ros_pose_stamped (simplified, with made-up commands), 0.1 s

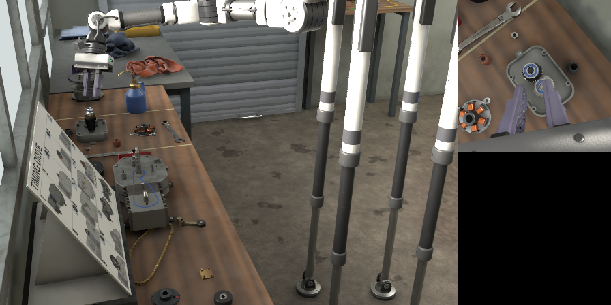R 871 -110 131, 10 47 -88, 98 -20 1, 21. Base. Camera 491 1485 690, -3 -90 -43, -100 3 0
pose: {position: {x: 0.8710, y: -0.1098, z: 0.1311}, orientation: {x: -0.749, y: -0.615, z: -0.193, w: 0.153}}
gripper: {position: 0.0208}
base: {forward: 0.0000, left: 0.0000, turn_left: 0.000}

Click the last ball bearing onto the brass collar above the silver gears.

pose: {position: {x: 0.8379, y: -0.1118, z: 0.1661}, orientation: {x: -0.749, y: -0.615, z: -0.193, w: 0.153}}
gripper: {position: 0.0608}
base: {forward: -0.0001, left: 0.0000, turn_left: 0.000}
